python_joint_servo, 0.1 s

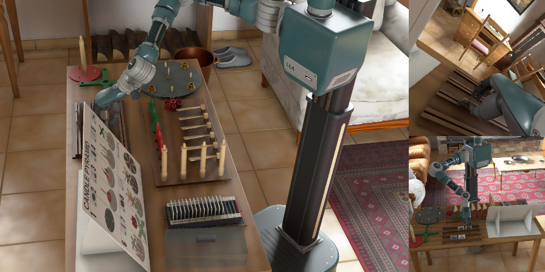R joints 90 72 -123 103 31 -48 93, 529 -400 75, 6 -3 -100, 88 -48 7, 13, tips 15 32 124, 23 60 126, 6 60 125, -10 40 66, -21 39 60. Torso joints 706. Base. Camera 1134 878 1155, -48 -61 -63, -81 59 5
arm.servo_j([1.574, 1.260, -2.146, 1.794, 0.549, -0.846, 1.622])
arm.gripper.move(0.013)
arm.move_thumb(0.015, 0.032, 0.124)
arm.move_index(0.023, 0.060, 0.126)
arm.move_middle(0.006, 0.060, 0.125)
arm.move_ring(-0.010, 0.040, 0.066)
arm.move_little(-0.021, 0.039, 0.060)
torso.move(0.706)
base.move(0.000, 0.000, 0.000)

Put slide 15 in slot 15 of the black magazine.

arm.servo_j([1.544, 1.246, -2.144, 1.776, 0.522, -0.831, 1.652])
arm.gripper.move(0.005)
arm.move_thumb(0.015, 0.036, 0.124)
arm.move_index(0.023, 0.054, 0.126)
arm.move_middle(0.006, 0.055, 0.125)
arm.move_ring(-0.010, 0.040, 0.065)
arm.move_little(-0.021, 0.039, 0.059)
